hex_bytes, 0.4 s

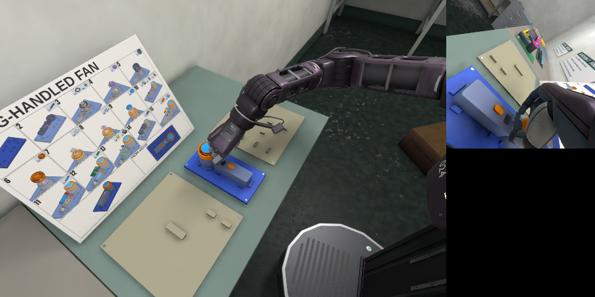R -16 504 355, -24 96 14, -65 -5 -76, 5, tips 14 26 90, 15 50 92, 6 38 54, -8 36 48, -18 34 44. Base. Camera 561, -2 79 61, 100 2 0

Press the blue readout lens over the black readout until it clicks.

80F7FF8518497527FEFFF800800800800800800800800800800800800800800800800800800
